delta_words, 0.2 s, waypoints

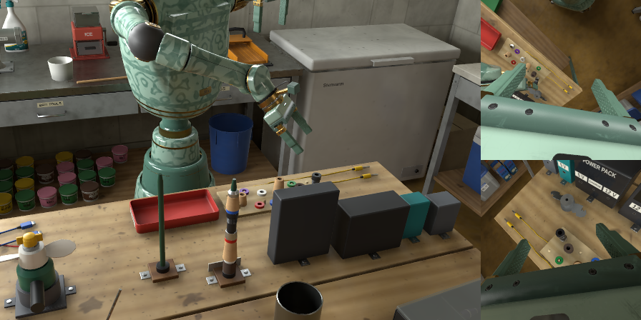R 203 638 1226, 68 71 -20, -30 2 -95, 110. L 107 397 1470, 0 100 0, 63 0 78, 110. Base. Camera 827, 3 50 86, 100 -5 0

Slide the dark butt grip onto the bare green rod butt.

R right 1 down 9 tipaway 0 close 40 L right 0 B500500500
